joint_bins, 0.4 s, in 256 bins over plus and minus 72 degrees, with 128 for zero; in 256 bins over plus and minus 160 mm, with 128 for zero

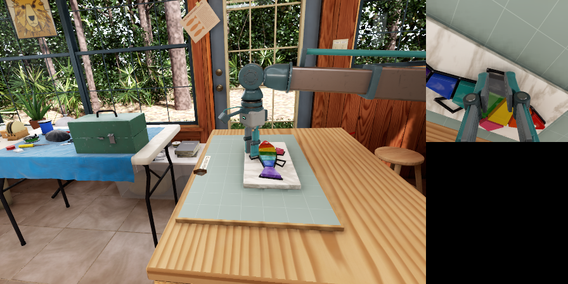R joints 15 95 164 171 0 -95 -36, 815 -204 56, 0 0 -100, 36 -93 0, 19. Torso joints 603. Base. Camera 944 466 346, -1 -93 -36, -100 3 -6

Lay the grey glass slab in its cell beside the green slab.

128 128 128 128 128 128 128 31 128 128 128 128
